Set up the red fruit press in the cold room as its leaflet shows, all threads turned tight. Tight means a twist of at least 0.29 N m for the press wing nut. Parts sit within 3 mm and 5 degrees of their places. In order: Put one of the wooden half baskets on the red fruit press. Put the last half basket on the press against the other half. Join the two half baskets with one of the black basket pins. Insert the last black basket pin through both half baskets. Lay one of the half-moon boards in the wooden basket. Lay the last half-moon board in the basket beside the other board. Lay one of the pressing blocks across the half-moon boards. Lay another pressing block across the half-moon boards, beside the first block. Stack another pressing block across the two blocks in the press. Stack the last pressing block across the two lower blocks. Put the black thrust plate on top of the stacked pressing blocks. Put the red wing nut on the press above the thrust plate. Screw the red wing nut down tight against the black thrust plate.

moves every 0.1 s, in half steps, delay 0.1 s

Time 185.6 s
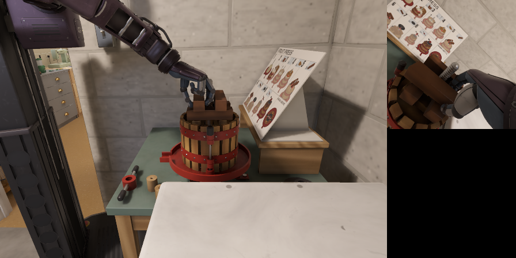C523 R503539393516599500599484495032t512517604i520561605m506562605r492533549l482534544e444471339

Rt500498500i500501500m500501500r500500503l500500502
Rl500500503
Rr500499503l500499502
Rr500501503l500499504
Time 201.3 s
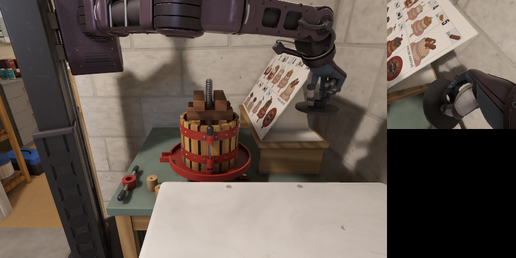C523 R578537385499600500587500550030t512518604i520560605m505561605r492535548l482535543e495485354

R497458502e501466502
R497458502e500464500
R496458501e500460500
R497454502e500458500
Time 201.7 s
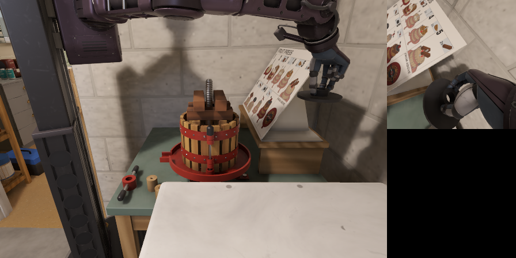C523 R578529385499600500587500550030t512518604i520560605m505561605r492535548l482535543e495477354

R497460502e498460501
R497466502e501464502
R497476502e497476500
R497486502e500488500
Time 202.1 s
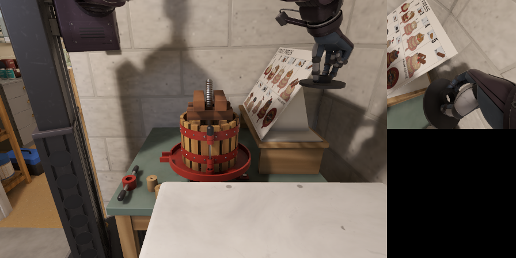C523 R578522385499600500587500550030t512518604i520560605m505561605r492535548l482535543e495470354

hold
hold
hold
B499500499
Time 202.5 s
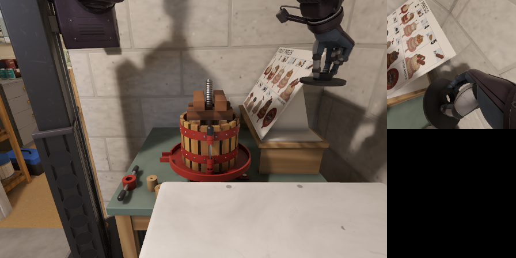C523 R578522385499600500587500550030t512518604i520560605m505561605r492535548l482535543e495469354

B494502491
B485504475
B475507458
B466510445
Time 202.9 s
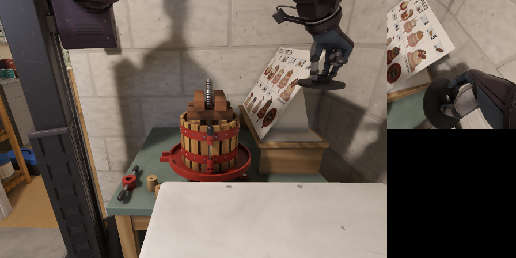C523 R569522373499600500590501544030t512518604i520560605m505561605r492535548l482535543e482469347

B461513437
B461513435
B463512437
B467510445
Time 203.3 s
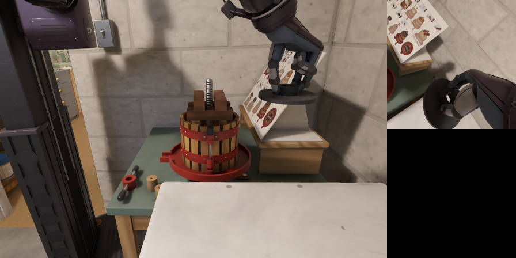C523 R534521342500600500597500526030t512518604i520560605m505561605r492535548l482535543e446469334

B474508458
R501496502 B484505474
hold
hold
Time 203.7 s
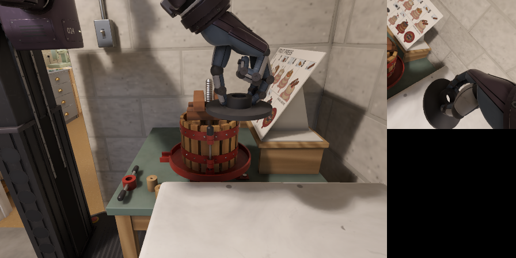C523 R516521331500600501599500517030t512518604i520560605m505561605r492535548l482535543e429469331

hold
hold
hold
hold
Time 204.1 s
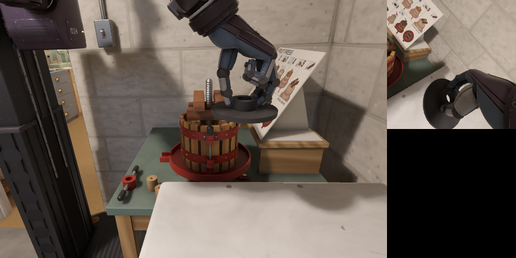C523 R518521331499600500598500517030t512518604i520560605m505561605r492535548l482535543e429469331

hold
hold
hold
hold
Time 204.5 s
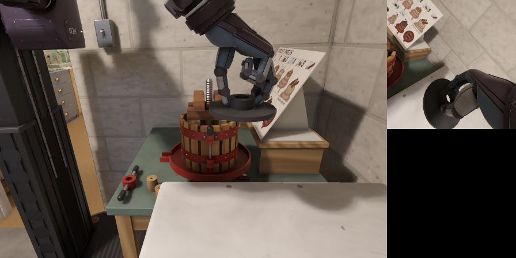C523 R518521331499600500599500517030t512518604i520560605m505561605r492535548l482535543e429469331

hold
hold
hold
R495494503
hold
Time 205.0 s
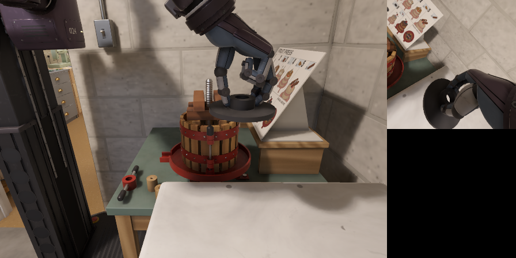C523 R518521331499600500598500517030t512518604i520560605m505561605r492535548l482535543e429469331

R495492503
hold
hold
hold
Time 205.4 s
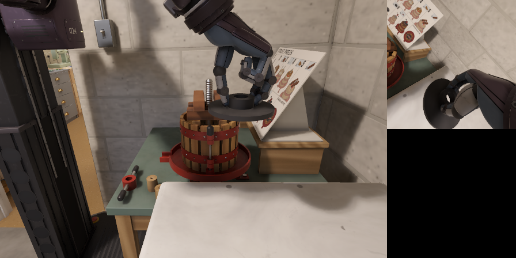C523 R517521332499600500598500517030t512518604i520560605m505561605r492535548l482535543e429469330

R494492541
R490488580
R487484604500498500500
R487484607
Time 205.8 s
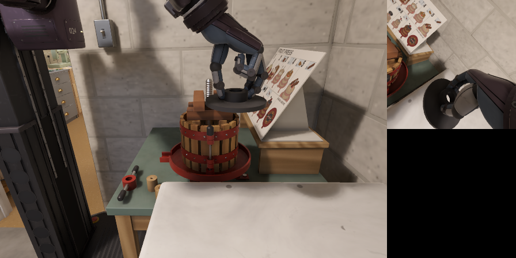C523 R516520345499600500598501518030t512518604i520560605m505561605r492535548l482535543e428468330

R488484608500498500500
R487486607500498500500
R487486607e525494512
R488484608502498499500t504529490i498486496m499485494r500501499l500501500e530492515
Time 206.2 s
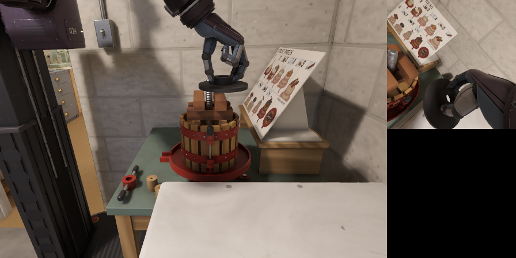C523 R514518367500600500598500519030t512518604i520560605m505561605r492535548l482535543e432468332

R487484607e537494521
R485486608501496502500e543496526
R487486607e545496529
R489488603e550496536
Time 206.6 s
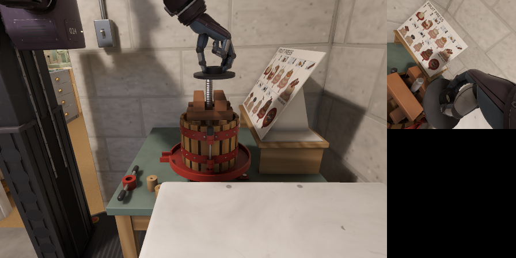C523 R512515390499600500598501521030t514517604i520560605m505560605r492536547l482535543e441467337

R491502582
R492516555500498500500
R493514525
R496502508
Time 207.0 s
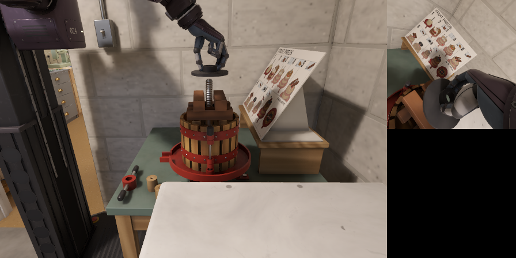C523 R511518402499600500598501522030t514517604i520560605m505560605r492536547l482535543e447468342

hold
hold
Rt501529490
hold
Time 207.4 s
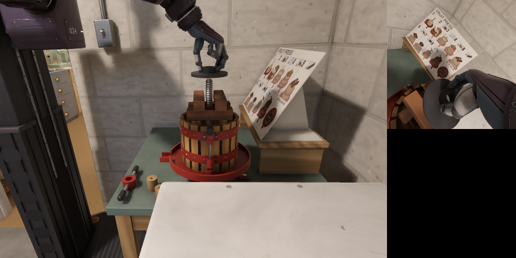C523 R511518402499600501598501522030t514517604i520560605m505560605r492536547l482535543e447468343

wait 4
R498496501
hold
hold
hold
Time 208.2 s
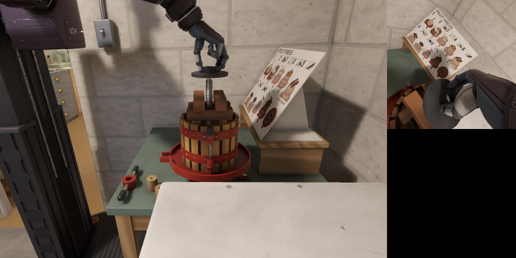C523 R511518402499600501598501522030t513518604i520560605m504560605r492536547l482535543e447468343

R495508503499502496500
R495518503498502494500
R494522502499500496500t501529490
R497522502
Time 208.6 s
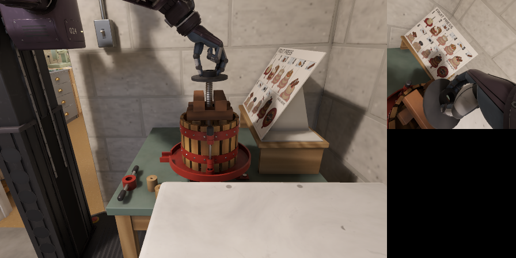C523 R510522402502600500598498521030t513518604i520560605m504560605r492536547l482535543e447470342

R497528502
R497532502
R498534501
R498530501
